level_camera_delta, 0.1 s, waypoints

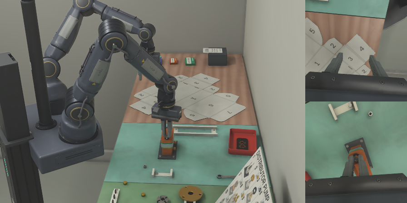R 30 943 1591, 0 100 0, -93 0 36, 11. L -45 868 1982, 0 100 0, -100 0 10, 65. Base. Camera 1911, -1 45 89, 100 3 0

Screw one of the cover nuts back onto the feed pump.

R499501500500559500507 L500500500499498500500 B500500501
